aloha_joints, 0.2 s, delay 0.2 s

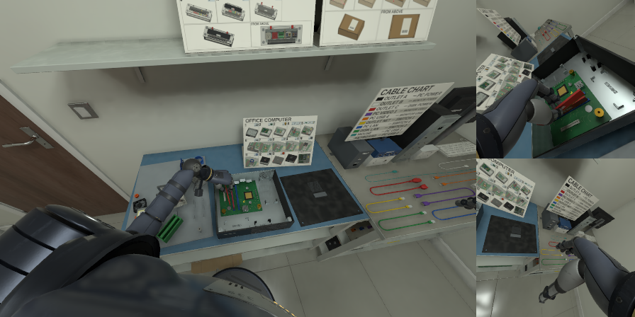R joints 82 102 -72 129 -101 64 -149, 410 -410 434, 0 0 -100, 100 0 0, 96, tips 15 -12 123, 21 106 124, 4 106 125, -13 107 122, -28 104 102. L joints 1 24 -3 97 60 -71 -58, 453 218 109, 4 -9 -99, -50 86 -10, 0, tips 16 -39 125, 24 -55 125, 7 -53 126, -10 -43 55, -22 -42 50. Torso joints 880. Base. Camera 122 28 787, 60 24 -76, 37 -93 0
[0.019, 0.415, -0.060, 1.691, 1.039, -1.247, -1.007, 0.00, 0.016, -0.039, 0.125, 0.024, -0.055, 0.125, 0.007, -0.053, 0.126, -0.010, -0.043, 0.055, -0.022, -0.042, 0.050, 1.426, 1.772, -1.264, 2.251, -1.766, 1.115, -2.593, 1.00, 0.015, -0.012, 0.123, 0.021, 0.106, 0.124, 0.004, 0.106, 0.125, -0.013, 0.107, 0.122, -0.028, 0.104, 0.102, 0.880, 0.000, 0.000, 0.000]

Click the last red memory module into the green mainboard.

[0.113, 0.320, -0.156, 1.491, 0.976, -1.141, -1.077, 0.00, 0.017, -0.053, 0.120, 0.022, -0.048, 0.123, 0.006, -0.044, 0.121, -0.010, -0.043, 0.056, -0.021, -0.042, 0.050, 1.426, 1.773, -1.264, 2.253, -1.766, 1.115, -2.592, 1.00, 0.015, -0.012, 0.123, 0.021, 0.106, 0.124, 0.004, 0.106, 0.125, -0.013, 0.107, 0.122, -0.028, 0.104, 0.102, 0.880, 0.000, 0.000, 0.000]
